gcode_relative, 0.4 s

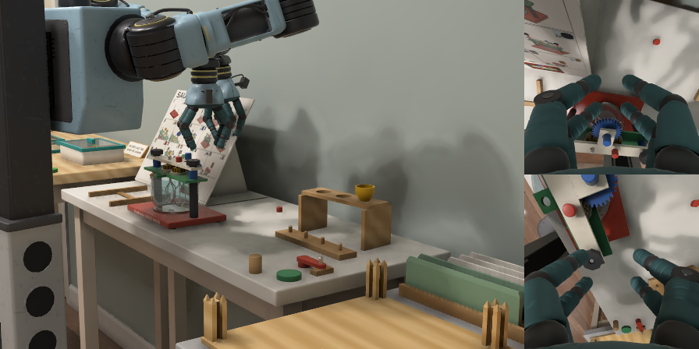R 365 -14 190, 0 0 -100, 87 -49 0, 47, tips 18 -32 131, 19 31 131, -19 31 131, -19 -32 131. L 510 74 190, 10 -6 -99, -1 -100 6, 22, tips 19 19 131, 19 -19 131, -19 -19 131, -19 19 131. Base. Camera -755 -1329 430, 69 70 -18, 71 -70 0

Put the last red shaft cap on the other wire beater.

T1 G91 G1 X32.3 Y-110.5 Z-7.2 A-0.1 B0.2 C-31.6 S48.6
T2 G91 G1 X22.2 Y-41.3 Z-18.9 A-5.9 B2.3 C36.8 S21.8
